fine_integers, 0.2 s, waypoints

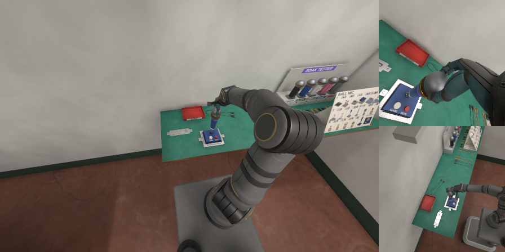R 515 -113 1040, -2 1 -100, 97 -24 -2, 53, tips 13 6 105, 20 72 105, 5 71 105. Base. Camera 14 144 1558, 62 -12 -78, -18 -98 0
51503,-11264,104041,-24594,-19224,137,5292,1308,591,10461,1961,7166,10544,512,7119,10534,0,0,0

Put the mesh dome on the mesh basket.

51480,-11279,102905,-24644,-19270,249,3857,1316,1281,10457,2016,6931,10545,511,6802,10441,0,-6,-1
